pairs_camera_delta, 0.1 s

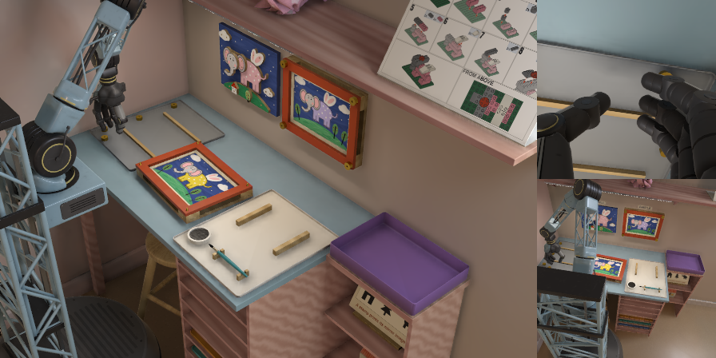R -568 -199 2677, 0 82 57, -68 -42 60, 35, tips 0 -32 175, 30 26 178, 0 26 178, -30 26 178. Base. Camera 1482, 0 -82 -58

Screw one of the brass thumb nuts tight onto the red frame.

position x=-37 y=-9 z=+31 rotation rx=+0.3 ry=-10.2 rz=-7.2 grip=-5 thumb thumb_x=+0 thumb_y=+4 thumb_z=+0 index index_x=+0 index_y=+0 index_z=+0 middle middle_x=+0 middle_y=+0 middle_z=+0 ring ring_x=+0 ring_y=+0 ring_z=+0 | base forward=+0 left=+0 turn_left=+0.0
